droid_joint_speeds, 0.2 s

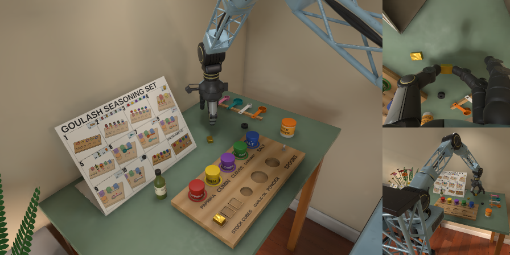R joints 4 57 -16 83 19 43 14, 814 -190 60, 0 0 -100, 76 -66 0, 24, tips 0 -24 176, 30 96 176, 0 23 178, -30 97 176. Torso joints 645. Camera 166 518 686, 60 -55 -58, -70 -72 -5

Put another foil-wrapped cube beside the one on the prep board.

[-0.13, -0.12, -0.10, 0.19, 0.05, -0.07, 0.26, 0.94, 0.000, -0.014, 0.005, 0.000, 0.010, -0.007, 0.000, 0.010, 0.005, 0.000, 0.018, -0.011, 0.001]
